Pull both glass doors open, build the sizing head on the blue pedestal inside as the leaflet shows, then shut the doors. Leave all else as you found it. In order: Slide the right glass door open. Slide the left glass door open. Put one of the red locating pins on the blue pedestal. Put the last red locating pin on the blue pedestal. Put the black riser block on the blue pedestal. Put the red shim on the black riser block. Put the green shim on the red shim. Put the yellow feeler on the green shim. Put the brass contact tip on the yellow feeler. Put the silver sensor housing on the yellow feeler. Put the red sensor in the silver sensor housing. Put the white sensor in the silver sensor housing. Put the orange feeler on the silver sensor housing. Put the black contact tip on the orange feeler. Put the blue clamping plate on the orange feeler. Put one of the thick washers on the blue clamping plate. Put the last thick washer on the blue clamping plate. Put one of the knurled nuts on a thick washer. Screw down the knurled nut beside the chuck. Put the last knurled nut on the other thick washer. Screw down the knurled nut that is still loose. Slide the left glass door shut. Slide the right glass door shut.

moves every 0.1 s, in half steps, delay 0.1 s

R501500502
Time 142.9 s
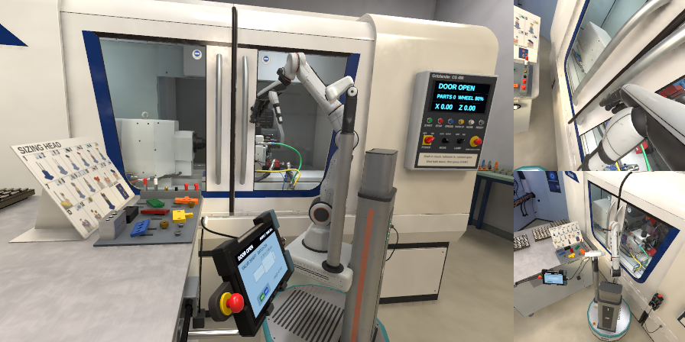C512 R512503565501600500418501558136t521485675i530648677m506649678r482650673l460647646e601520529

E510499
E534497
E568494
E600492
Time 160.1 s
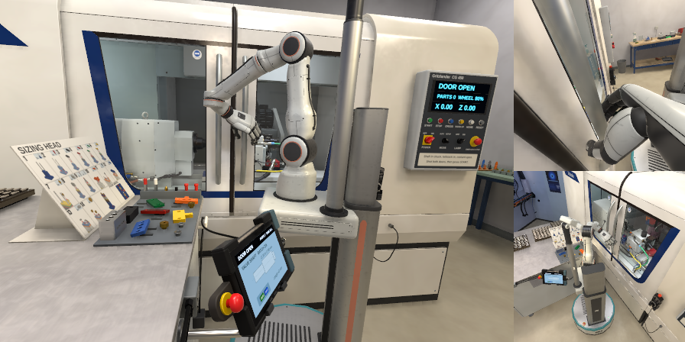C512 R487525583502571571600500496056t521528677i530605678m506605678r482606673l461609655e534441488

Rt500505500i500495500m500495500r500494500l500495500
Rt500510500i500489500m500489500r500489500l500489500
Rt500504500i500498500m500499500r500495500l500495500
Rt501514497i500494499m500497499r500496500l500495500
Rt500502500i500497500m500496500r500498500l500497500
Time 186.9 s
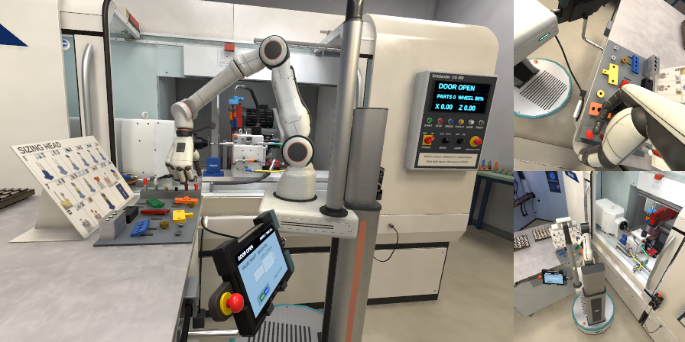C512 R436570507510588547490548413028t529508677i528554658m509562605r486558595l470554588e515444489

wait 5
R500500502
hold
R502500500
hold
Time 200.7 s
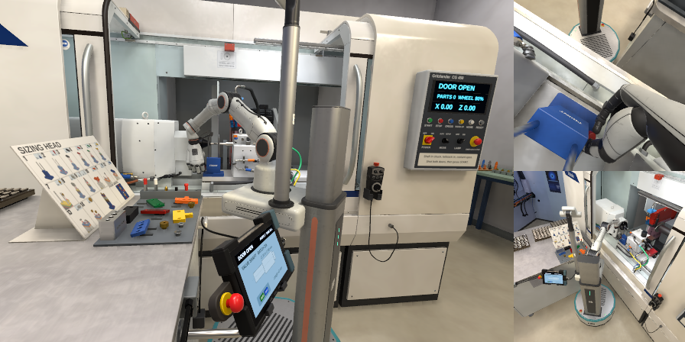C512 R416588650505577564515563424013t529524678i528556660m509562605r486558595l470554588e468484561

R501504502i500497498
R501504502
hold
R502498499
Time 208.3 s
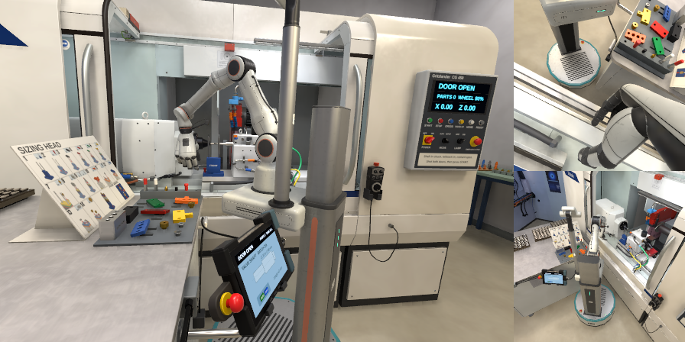C512 R419569588507580559507559419040t530508677i531578678m509562605r486557594l470555585e483452529

R508472364490508503500i499493497
R507474367490508503500
R509474366490508503500i499497498
R509474366491508504500i500497498
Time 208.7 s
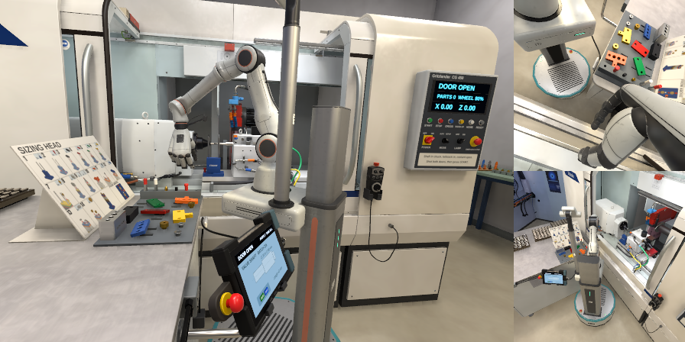C512 R420563559508583555501555416036t530508677i530569674m509562605r486557594l470555585e493445516

R507472367491510504500i500497498
R508474369490508503500i500497498
R508482369490508503500i499498498
R509504379491508504500i500498498
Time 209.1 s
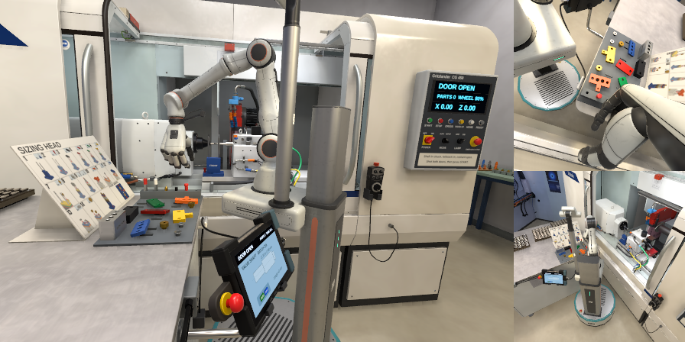C512 R422558534509585551495552415034t530508677i530566672m509562605r486557594l470555585e503442508

R509526397493506504500i500498498
R509542420i500497498
R506548445i500497497
R505542469
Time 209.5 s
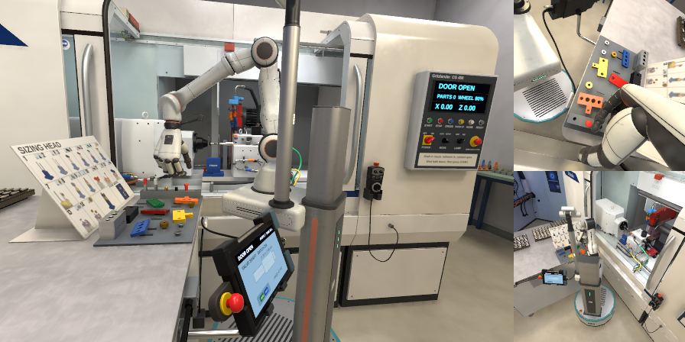C512 R424564510510587549491550414032t530508677i529562669m509562605r486557594l470555585e506441505

R505530482i500498498
R503514492i499497497
R502502499496500502500
Ri500498497
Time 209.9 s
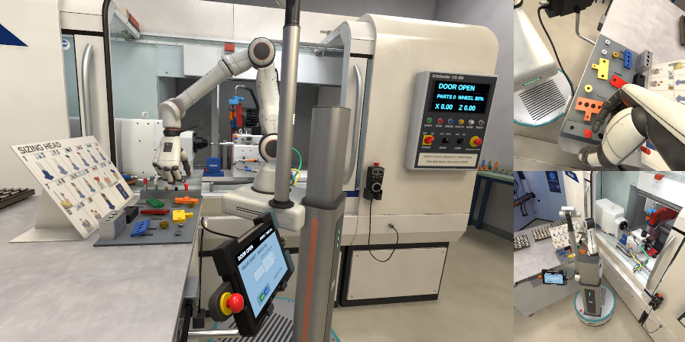C512 R424570506510587548491549413031t530508677i529559666m509562605r486557594l470555585e503442504

Ri500498497
Ri500498497
Ri500497497
Ri500498497
hold
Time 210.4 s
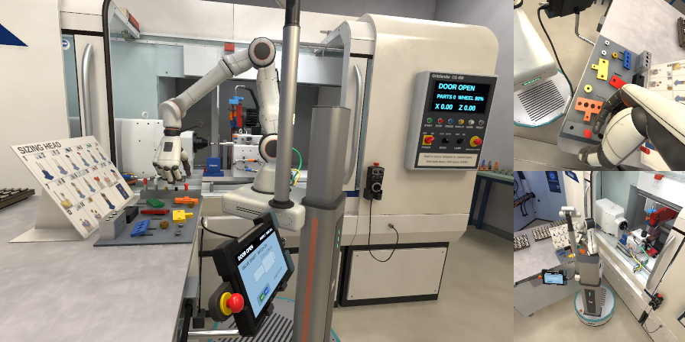C512 R424570506509588547490548413029t530508677i528555661m509562605r486557594l470555585e504442504

hold
hold
R501500502
R502500504
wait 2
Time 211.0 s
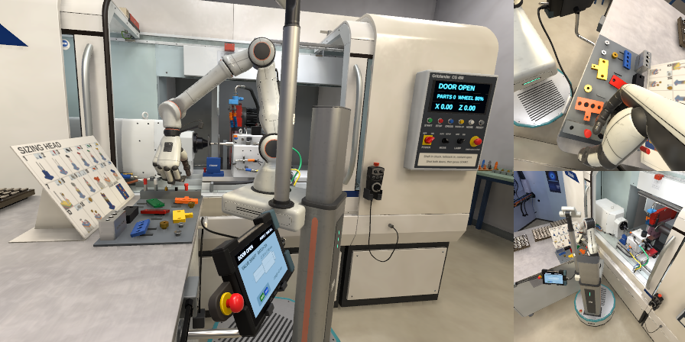C512 R424570506509588547490548413029t530508677i528554659m509562605r486557594l470555585e503442504

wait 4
R502508499t500499500
R503518496
R504526496
R504528496
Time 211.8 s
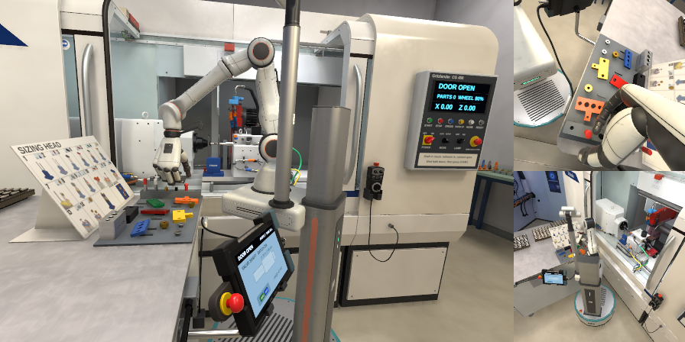C512 R424572506509588547490548413029t530508677i528554659m509562605r486557594l470555585e502442504

R504526498
R503520501
R504514503
R503510505
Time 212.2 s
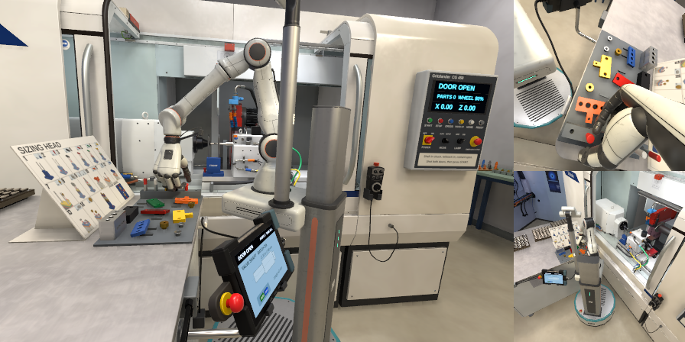C512 R425577505509588547490548413029t530508677i528554659m509562605r486557594l470555585e499443504

R503504505
R503500505
hold
hold
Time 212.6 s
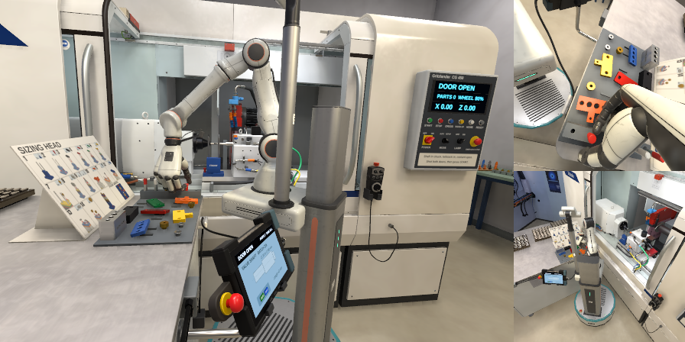C512 R425579506509588547490548413029t530508677i528554659m509562605r486557594l470555585e498443505

hold
Rt497514500
Rt496513501
Rt497513500
Rt500510500
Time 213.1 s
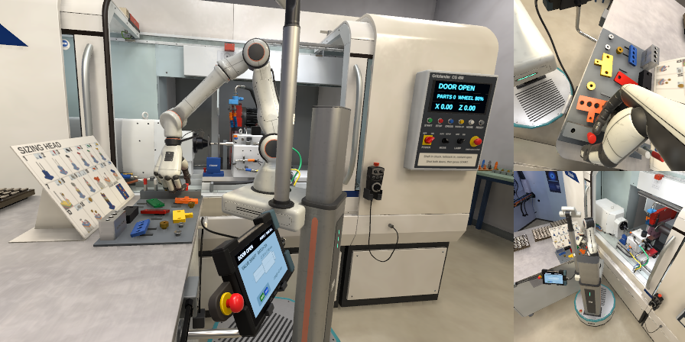C512 R425579506509588547490548413022t528515677i528554659m509562605r486557594l470555585e498443505

Rt501511500
Rt502510500i500499500
Rt503511499i500498499
Rt503512499i500497499
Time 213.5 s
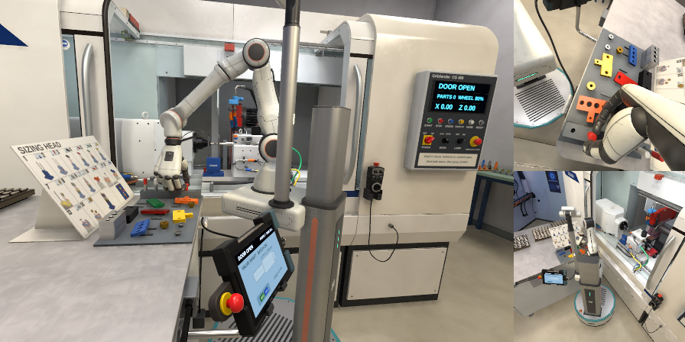C512 R425579506509588547490548413013t527525678i528555659m509562605r486557594l470555585e498443505

Ri500496498
Rt502511499
Ri500495497
hold
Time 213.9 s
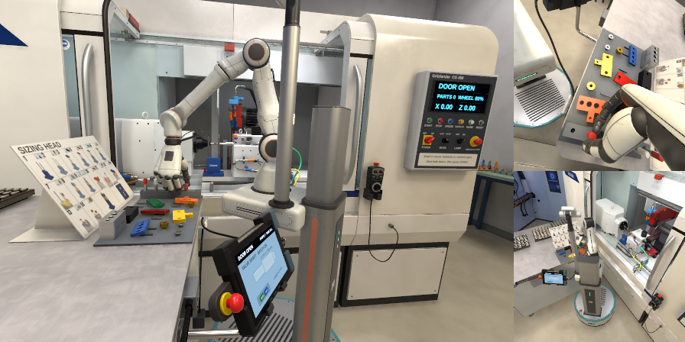C512 R425579506509588547490548413012t529526678i528556660m509562605r486557594l470555585e498443505

hold
R503498501
R503492501
R503482501
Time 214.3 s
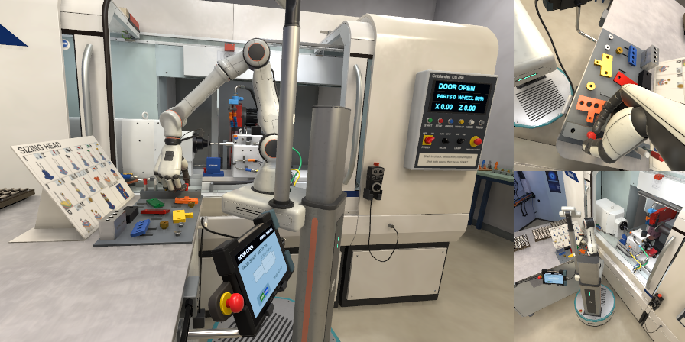C512 R425578506509588547490548413012t529526678i528556661m509562605r486557594l470555585e499443504

R501474502
R501472502
R502474504
R504478503
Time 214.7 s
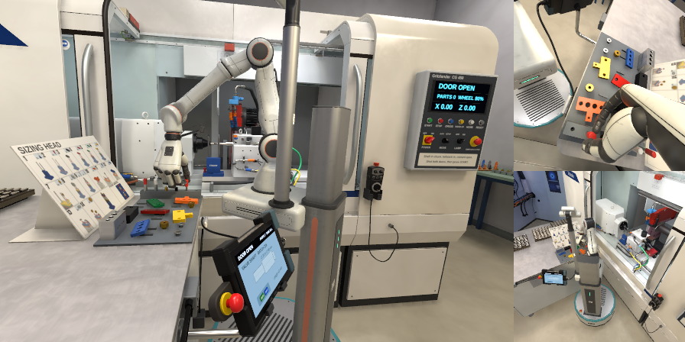C512 R425573506509588547490548413012t530526678i528556661m509562605r486557594l470555585e502442504

R503484501
R500490500
hold
hold
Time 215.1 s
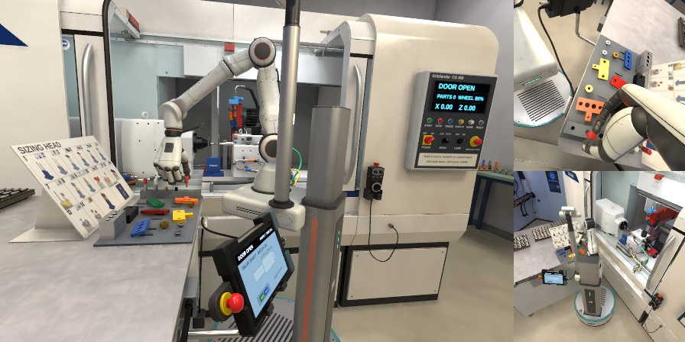C512 R425570506509588547490548413012t530526678i528556661m509562605r486557594l470555585e504442504

hold
hold
R504480503
R504462509
R508452530
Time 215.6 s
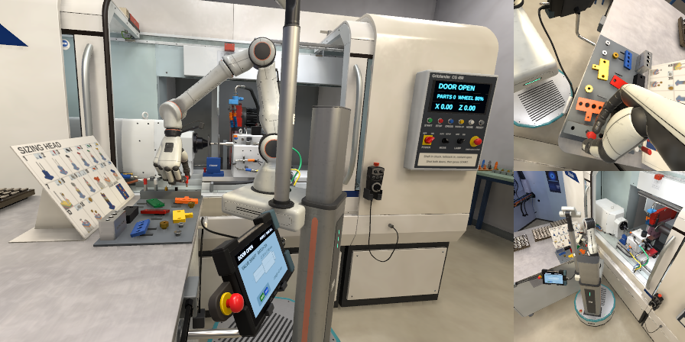C512 R425570506509588547490548413012t530526678i528556661m509562605r486557594l470555585e505441504

R513458554503500501500
R518472581
R522486598505500502500
R523498605507500501500
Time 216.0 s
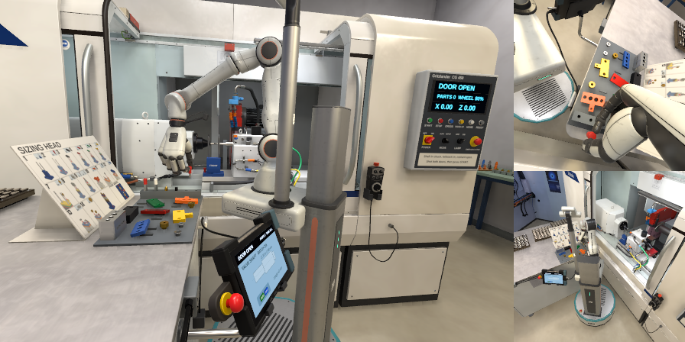C512 R427560517508588548490548413012t530526678i528556661m509562605r486557594l470555585e511441505

R524504606507500501500
R523506609507500501500
R524506606507500501500
R525506608508500503500
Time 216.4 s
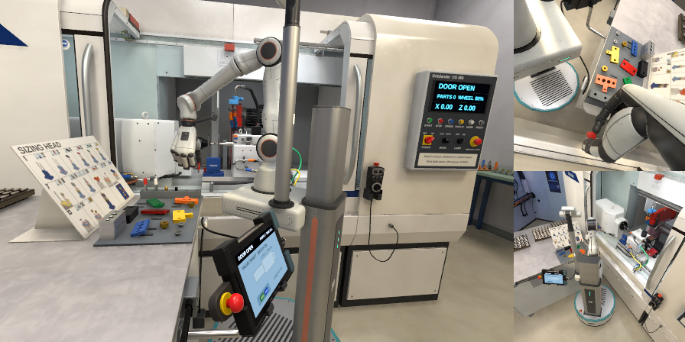C512 R431561539506586550489550414012t530526678i528556661m509562605r486557594l470555585e513441506

R525506608508500503500
R524504606507498501500
R523506605507498501500
R523506609508500503500
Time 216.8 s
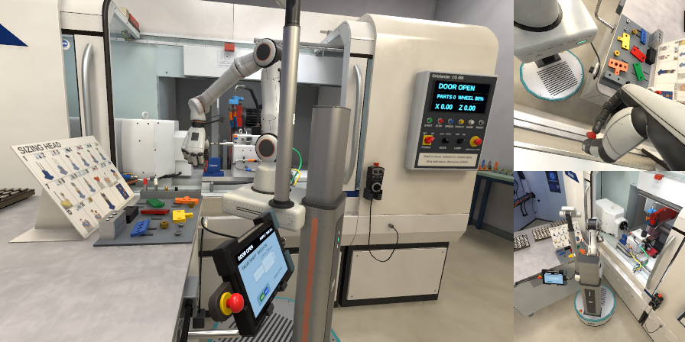C512 R436562562504585553488553416012t530526678i528556661m509562605r486557594l470555585e510441509

R526506610508500503500
R524504606510500502500
R524504606
R523506605507498501500
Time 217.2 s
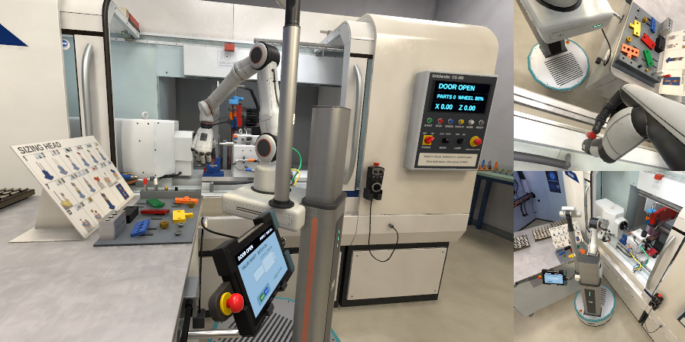C512 R441563586502583556487556418012t530526678i528556661m509562605r486557594l470555585e506442516

R524506606508498503500
R524506602508500503500
R524506602508500503500
R519514596
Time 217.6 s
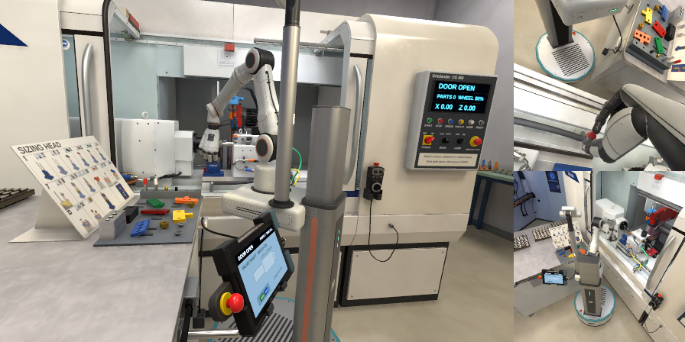C512 R445564609500581559486558420012t530526678i528556661m509562605r486557594l470555585e501445526

R513520585505500502500
R511528575
R505534564
R501538555
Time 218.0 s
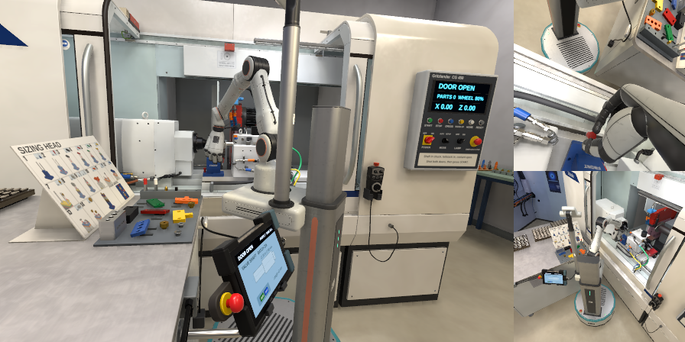C512 R448568626499580560485559421012t530526678i528556661m509562605r486557594l470555585e498450538

R500540549
R498540550
R495536549
R495528547
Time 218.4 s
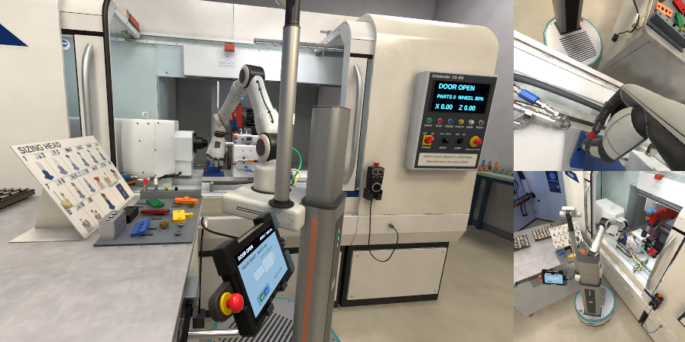C512 R448577640499579561486560421012t530526678i528556661m509562605r486557594l470555585e493457549

R495520540
R495512531
R496506520503498501500
R500502509
